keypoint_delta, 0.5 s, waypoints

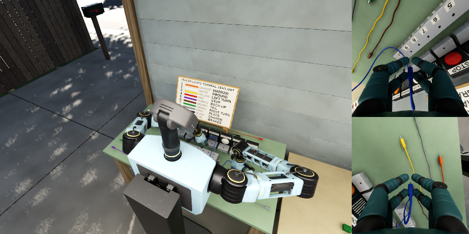R 288 1011 610, 7 100 0, -76 6 -65, 4, tips 19 -10 131, 19 10 131, -19 12 132, -19 -11 132. L 108 999 833, 29 95 13, -25 -6 97, 4, tips 19 10 131, 19 -10 131, -19 -12 132, -19 12 132. Base. Camera 1154, -6 66 75, 100 9 0

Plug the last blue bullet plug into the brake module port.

R499500483452497538457494546t500500500i500500499m500477488r500522489 L560526566472499526494500527t500501500i500500500m500523488r500478489 B500500500
